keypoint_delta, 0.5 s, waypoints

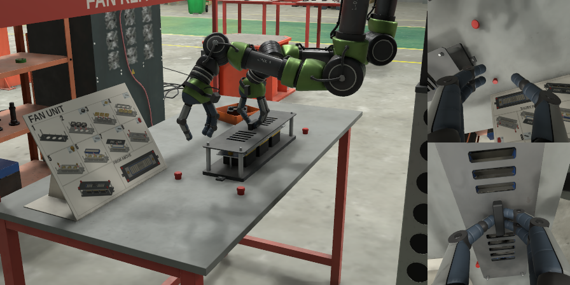R 124 532 1763, 4 100 -1, 88 -4 -47, 9, tips 0 -13 144, 12 14 146, -12 13 146. L -50 470 1465, 0 100 0, -80 0 -60, 43, tips 0 31 145, 12 -30 147, -12 -30 147. Base. Camera 647, 0 32 95, 100 1 0

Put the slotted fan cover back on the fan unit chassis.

R500499500497499502504499498t500498500i500502500m500502500 L500499500504501503497501497t500499500i500501499m500500499 B500500500
